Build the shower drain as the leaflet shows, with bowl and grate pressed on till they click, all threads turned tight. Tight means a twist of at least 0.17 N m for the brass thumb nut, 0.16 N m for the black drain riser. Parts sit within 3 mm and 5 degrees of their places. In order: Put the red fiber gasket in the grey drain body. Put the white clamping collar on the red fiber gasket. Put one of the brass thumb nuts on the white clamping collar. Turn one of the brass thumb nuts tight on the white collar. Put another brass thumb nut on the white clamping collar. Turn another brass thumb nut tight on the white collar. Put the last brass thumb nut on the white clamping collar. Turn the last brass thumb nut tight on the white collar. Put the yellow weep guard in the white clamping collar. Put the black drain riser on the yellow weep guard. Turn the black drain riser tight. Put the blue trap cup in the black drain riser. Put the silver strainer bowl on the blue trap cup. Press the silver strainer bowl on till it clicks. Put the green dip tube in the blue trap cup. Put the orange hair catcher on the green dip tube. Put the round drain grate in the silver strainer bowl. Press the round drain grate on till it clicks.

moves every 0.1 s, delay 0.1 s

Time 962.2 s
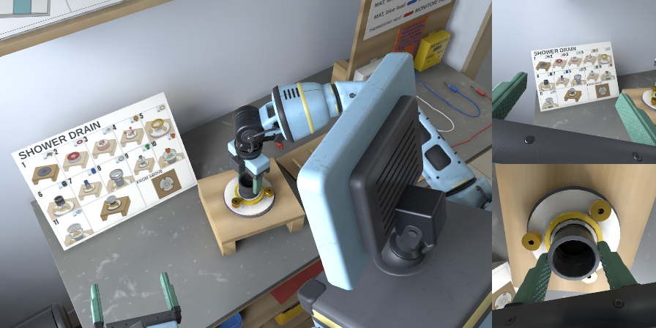C550 R497736434499600498561499421056e572663438 L444685341464506593590529533110e470752259

hold
R501499502500500500512
hold
hold
hold
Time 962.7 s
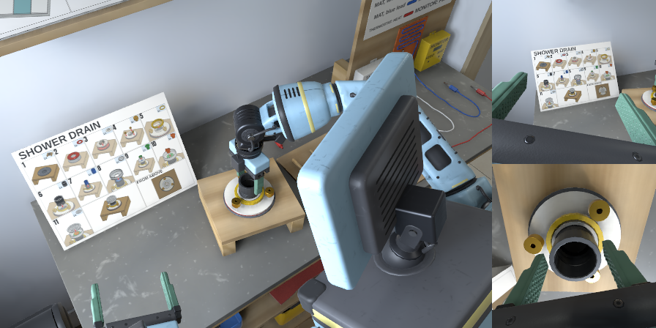C550 R497736435499600498559499419068e572663438 L445685341464506593590529533110e470752259

R500500500500497500500
R500501500500486500500
R500501500500473499500
R500500500500461499500
R499500500500453500500
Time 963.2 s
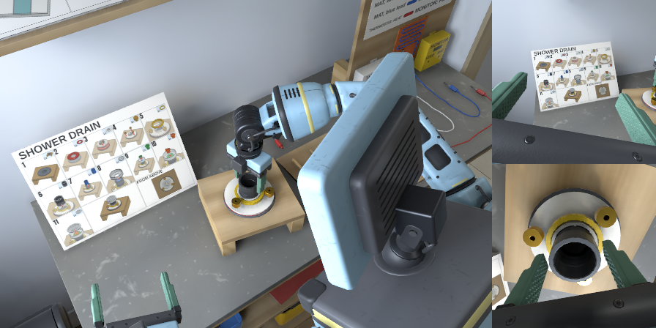C550 R497736435500600498585499447068e572666440 L445685341464506593590529533110e470752259

R500501499500450500500
R500500499500450500500e501506504
R500500500500450500500
R500500500500449500500
R500501500500449500500
